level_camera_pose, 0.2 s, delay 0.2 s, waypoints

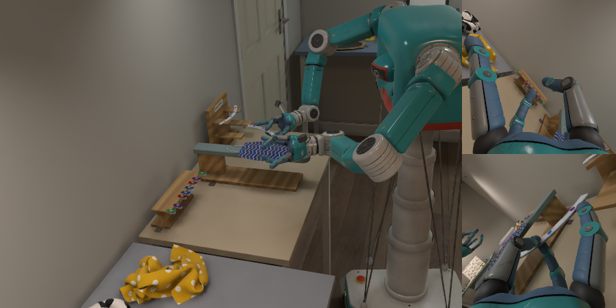R 57 872 1779, -82 0 -57, 1 100 -1, 0, tips 0 -5 122, 76 0 121, 0 6 122, -76 0 122. L 29 732 1347, -100 -1 -8, 1 -100 1, 18, tips 0 16 123, 94 0 111, 0 -16 123, -94 0 111. Base. Camera 988, -5 48 88, 99 10 0
R514718695418500443501600499000t500500500i500500500m500500500r500500500 L507683587400499492501400501018t500500500i500500500m500500500r500500500 B500500500

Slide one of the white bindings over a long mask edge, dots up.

R519716680453500412501600499001t500523481m500469472 L507683587400499492501400501019i502500497r497500497
